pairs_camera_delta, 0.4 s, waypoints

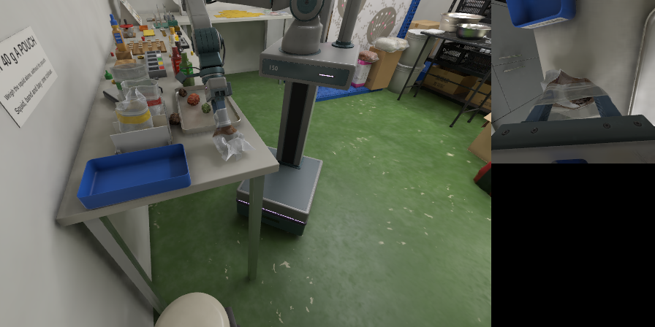R -70 -115 655, 17 97 19, -28 -14 95, 66. Base. Camera 1236, 0 -75 -66

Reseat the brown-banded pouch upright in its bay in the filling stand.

position x=-6 y=-15 z=-23 rotation rx=+14.9 ry=-3.4 rz=+4.0 grip=+4 | base forward=+0 left=+0 turn_left=+0.0
